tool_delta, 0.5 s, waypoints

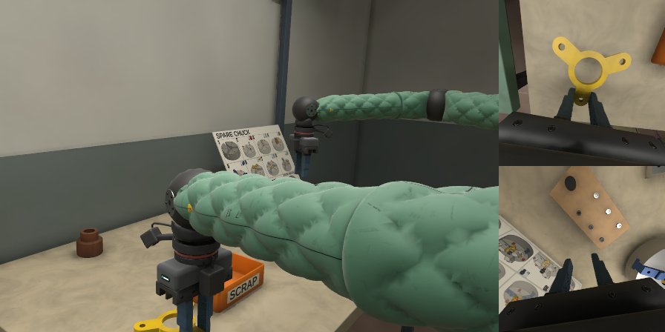R 187 299 1345, 0 100 0, 41 0 -91, 36. L -65 380 565, 0 100 0, 65 0 76, 26. Base. Camera 451, 1 21 98, 100 -5 0

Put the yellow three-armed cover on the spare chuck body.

R500499500 L550668452500500538475 B500500500
